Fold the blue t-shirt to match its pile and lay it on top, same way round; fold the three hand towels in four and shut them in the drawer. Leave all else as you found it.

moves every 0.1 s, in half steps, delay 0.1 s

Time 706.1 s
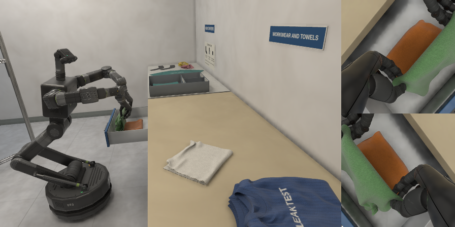C522 R403660650460591495581538545006t514533625i522554626m504554625r487548622l473549610e377590568 L398660693459591495411462524006t517463623i521440625m505442624r487446622l473444609e351595766

R526508502501500497500 L525506504
R526508502500502496500 L525508504500500496500
R526508502500500496500 L525508504
R524508503500500496500 L525508504502500495500
R524510503500500496500 L524510503
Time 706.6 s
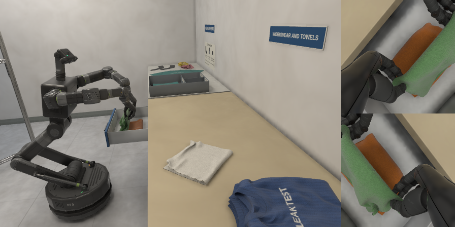C522 R410663651461592495582537545006t514533625i522554626m504554625r487548622l473549610e379593570 L405663694461592495410463524006t517463623i521440625m505442624r487446622l473444609e353597764

R523510501501500493500e504500511 L523510504501500493500
R521512500501500490500e503504505 L520512503500500491500
R519512501501500490500e503506505 L518512504501500490500
R517516502501500490500 L518516504503500489500
R520512503501500490500 L520512503503500489500
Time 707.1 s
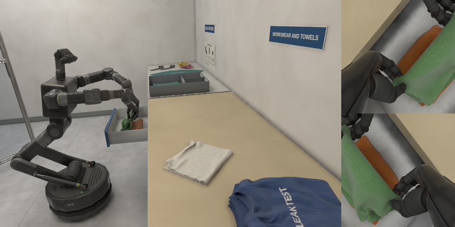C522 R416666651467594496584531545006t514533625i522554626m504554625r487548622l473549610e380594572 L411666695467594496408469524006t517463623i521440625m505442624r487446622l473444609e354599763

R519516501500500488500 L517516502500498488500m500504499
R519520501501500486500 L517518502501498486500
R519526501502500483500 L518524504502500483500
R517528502502500483500 L520528503502500483500i499510497
R516530500502500483500 L517530502502500483500e502512499
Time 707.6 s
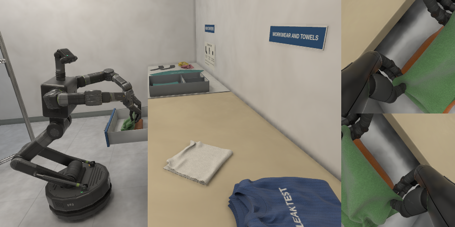C522 R422672652478598497587521545006t514533624i522554626m504555626r487548622l473549610e380597572 L416672696478598498405479523006t517462623i521440625m504442625r487446622l473444609e354602762

R513528499502500483500 L513528502502500483500
R509528500502500483500 L508526502502500483500m500505498
R506526499502502483500e501514502 L505524502502500483500
R504524500501500486500m500493497 L505522502501500486500
R504514500501500490500 L503514501501500490500
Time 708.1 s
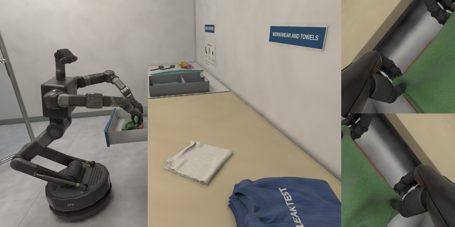C522 R425680652492600499589508545006t514534624i522554626m504555626r487548622l473549610e380601572 L420680696492600499403493523006t517462623i521439625m504442625r487446622l473444609e354606763

L501506502
hold
hold
hold
R497498499t502516495i499490497m501495498r500501500l499501500 Lt499490496i500509497m500503498r500499500l499499500
Rt501506498i499500499m501503499r500507500l498508501 Lt499499499i500502498m500498499r500493500l499493501
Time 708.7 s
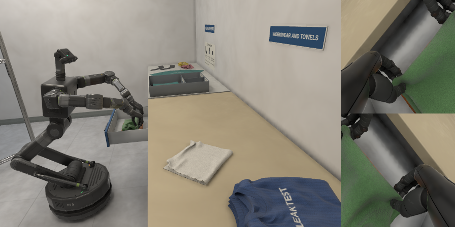C522 R426681652495600499589505545006t514534624i522555626m504555626r487548622l473550610e380602572 L420681696495600500403495523006t517462623i521439626m504442625r487446622l473444609e354607763

Rt501495500i499510499m500511499r499517500l498516501 Lt498510501i500495500m500492500r500489500l500491500
Rt501491500i499515500m500511499r500519500l500517500 Lt498513502i500492500m500491500r501492499l500488500
Rt501490500i499513499m500511499 L497498499t498513501i500492500m500491500r500491500l500490500
Rt500494500i500507499m500506500l501506499 Lt499507501i500496500m500496500r500493500
R498498501t500498500i500501499m500502500l501504499 Lt500502500
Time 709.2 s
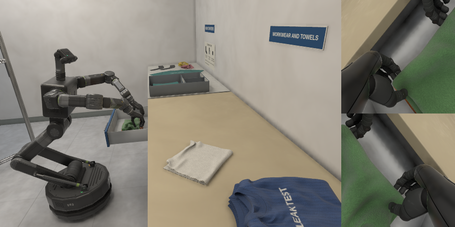C522 R426681652495600499589505545030t515524624i521570625m504569625r487569622l472568610e380602572 L420681696495600500403495523030t515476624i521430625m504430625r487432621l472429610e354607763

Lr500498500
Rt500501500 Lt500499500i500501500
R497500499
L497500499
R497500499t500501500i500501500r500499499l500499500
Rt500505499i500499500m500499500r500496499l500496500 L497500499
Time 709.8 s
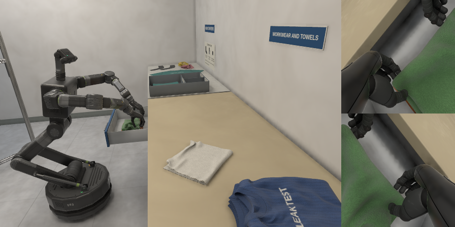C522 R426682652495600499589505545029t515525624i521570625m504569625r487569622l473571609e380602572 L420682696495600500403495523029t515476624i521431625m504431625r487430621l472429610e354607763

R497500499t501509498i500496499m500498499 L497500499
Rt501509498l500497500
Rt500505499i500497500m500498500r500498500l500498500
Rt499500500i500500501
Rt499497501m500500501l500498500
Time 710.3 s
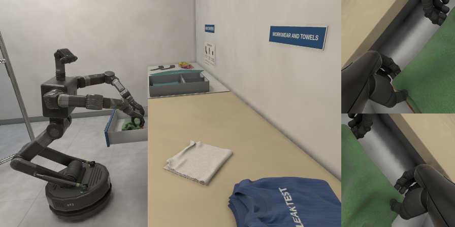C522 R426682652495600499589505545020t515532623i521567625m504567625r487564621l473566609e380602572 L420682696495600500403495523029t515476624i521431625m504431625r487430621l472429610e354607763

Rr500498500l500498500
Rm500499500
Rt500498501m500499500l500499500
Rl500499500
Rr500499500
Rl500499500
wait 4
R498486501 L497486499
R497476499 L496476497
R496468500 L496468497
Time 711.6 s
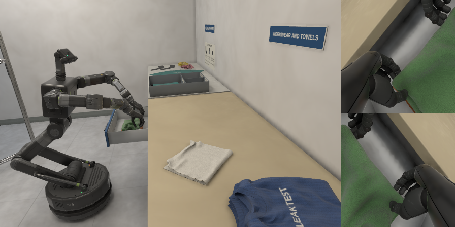C522 R426680652495600499589505545022t515529624i521567625m504566625r487561621l473563609e380601572 L420680696495600500403495523029t515476624i521431625m504431625r487430621l472429610e354606763

R496470500 L497470499
R497470499t500495500i500502500m500503500r500508500l500508500 L498470501
R497470499 L497470499
R497470499e497480499 L497470499e498480501
R497472499 L497472499
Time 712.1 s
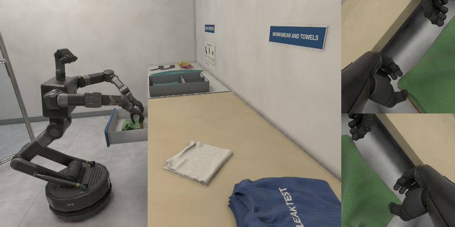C522 R425673652495600499589505545029t515525624i521569625m504569625r487569621l473571609e379597571 L420673696495600500403495523029t515476624i521431625m504431625r487430621l472429610e353602764

R497480499 L497480499
hold
hold
hold
R490474499502500495500t500494500i500506500m500506500r500506500l500506500 L491474500498500496500t500506500i500494500m500495500r500494500l501494500
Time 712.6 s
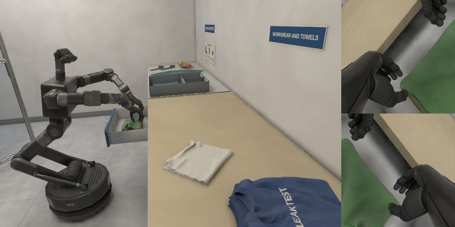C522 R425671652495600499589505545029t515525624i521569625m504569625r487569621l473571609e379596571 L420671696495600500403495523029t515476624i521431625m504431625r487430621l472429610e353601764

R484450495502500492500t500488500i500512500m500512500r500512500l500509500 L483450498498500492500t500511500i500488500m500489500r500489500l501489499
R480434493503500489500t500486500i500514500m500514500r500513500l500515500 L478434498499500489500t500514500i500485500m500486500r500487500l501489500
R477436492502500492500i500510500m500510500r500510500e486470478 L477436499501500490500i500490500r500490500
R478436494502500492500l500506500e485466481 L478436498500500491500l500496500e484470513
R478440494502500492500e486470483 L478440498500500491500l500496500e483468511
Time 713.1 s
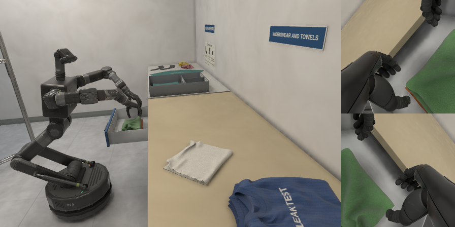C522 R421657651502600502589497545059t515510624i521584625m504584625r487584621l473587609e376589565 L415657696503600499403503523059t515490624i521416625m504416625r487416622l473416610e348595768

R472440495e484472484 L472440495t500501500
R464448492e484474484 L462448493
R459448493 L457448492
R458450494 L458450494
R458450494 L458450494l499499499
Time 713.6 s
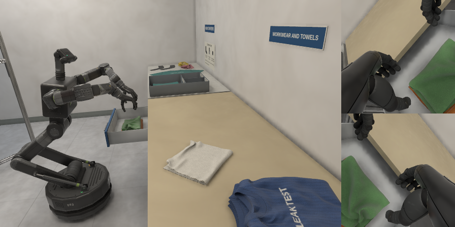C522 R413643649505600503589494545060t515510624i521584625m504584625r487585621l473587609e371582560 L407643694505600499403506523060t515491624i521416625m504416625r487415622l473412610e344588771

R459452493 L461452492
R475468496 L475468496l500501500
R489488497 L490486499l500501500
hold
hold
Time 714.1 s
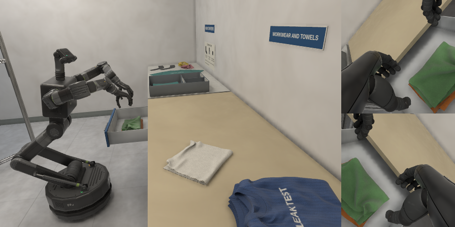C522 R407637648505600502589495545060t515510624i521584625m504584625r487585621l473587609e369579558 L402637693505600499403505523060t515491624i521416625m504416625r487415622l472413609e342585772

hold
B500499500
B500496501
B500492502
B500487504
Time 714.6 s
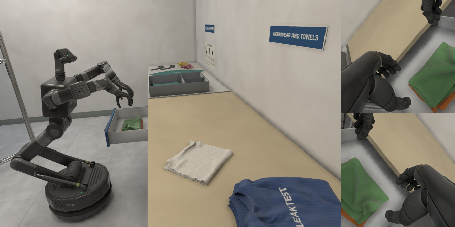C522 R407637648505600502589495546060t515510624i521584625m504584625r487585621l473587609e369579557 L402637693505600499403505523060t515491624i521416625m504416625r487415622l472413609e342585771

B501483505
B501478506
B501474507
B501470509
B501466510
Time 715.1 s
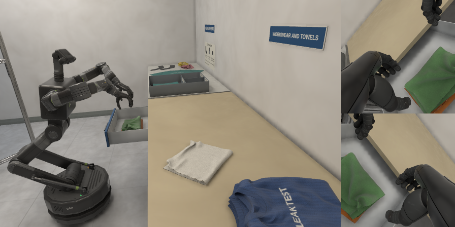C522 R410637639504600502588495548060t515510624i521584625m504584625r487585621l473587609e374579547 L403637684505600499402505520060t515491624i521416625m504416625r487415622l472413609e341585760

B501462511
B501458512
B502454513
B502451514
B502447515
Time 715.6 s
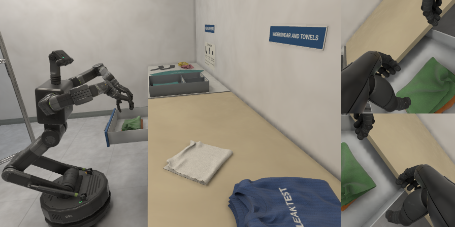C522 R414637623504600503586495551060t515510624i521584625m504584625r487585621l473587609e382579530 L405637667505600499401505516060t515491624i521416625m504416625r487415622l472413609e340585741

B502444516
B503441517
B503438518
B503435519
R499498498 B503432519
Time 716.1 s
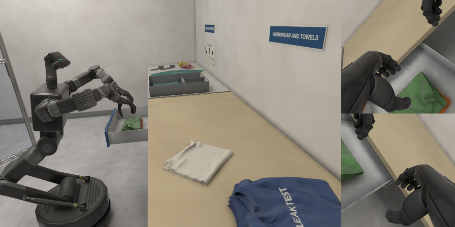C522 R421637601504600503582495557060t515510624i521584625m504584625r487585621l473587609e395579506 L410637645505600499401505510060t515491624i521416625m504416625r487415622l472413609e340585715

B503430520
B503428520
B503427521
B503425521
B503423522
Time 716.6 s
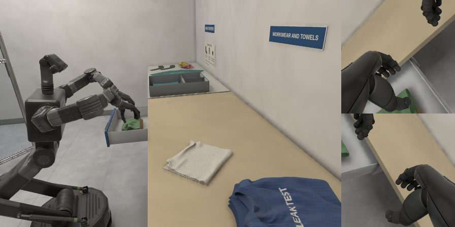C522 R431637575504600503578495562060t515510624i521584625m504584625r487585621l473587609e412579479 L417637618505600500400505503060t515491624i521416625m504416625r487415622l472413609e342585682

B504423522
B504422523
B504420523
B503421523
B504420523
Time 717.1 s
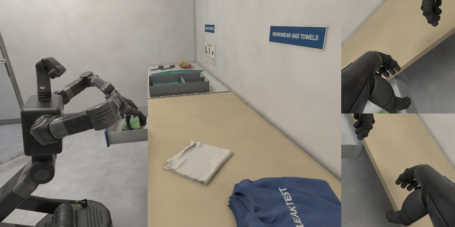C522 R445637548504600504573495569060t515510624i521584625m504584625r487585621l473587609e433579450 L427637589505600500400505494060t515491624i521416625m504416625r487415622l472413609e347585648

B504421523
B504421522
B503422522
B503423522
B503424522
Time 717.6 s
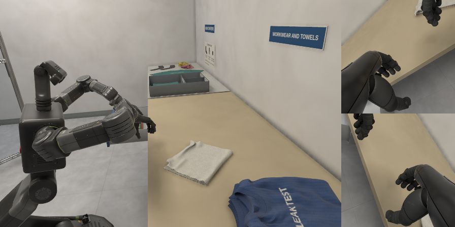C522 R460637522503600504567495574060t515510624i521584625m504584625r487585621l473587609e457579424 L439637562505600501401505486060t515491624i521416625m504416625r487415622l472413609e355585614

B503426521
B503428520
B503429520
B503431520
B503434519
